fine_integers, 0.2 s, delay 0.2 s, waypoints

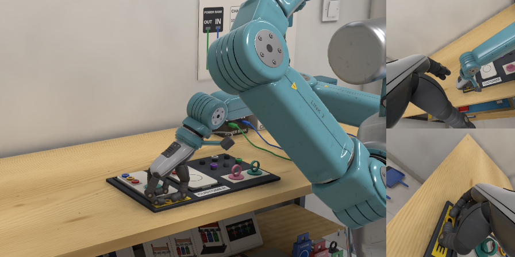R 572 160 854, 0 0 -100, 49 87 0, 5, tips 18 32 106, 18 60 108, 6 44 71. L 393 115 1167, 0 0 -100, -100 0 0, 96, tips 15 12 123, 21 -106 124, 4 -106 125. Base. Camera -90 1168 1373, 49 -83 -28, -86 -52 2
57203,16025,85384,7868,30405,48,521,1780,3164,10585,1808,6010,10760,644,4359,7131,39324,11487,116729,-22217,22212,4,9600,1522,1200,12309,2116,-10568,12423,409,-10622,12529,0,0,0

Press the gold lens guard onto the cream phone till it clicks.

57203,16025,86884,7955,30378,59,0,1782,3594,10439,1937,5388,10512,647,4365,6647,39334,11492,116725,-22216,22212,4,9600,1522,1200,12309,2116,-10568,12423,409,-10622,12529,-16,4,1
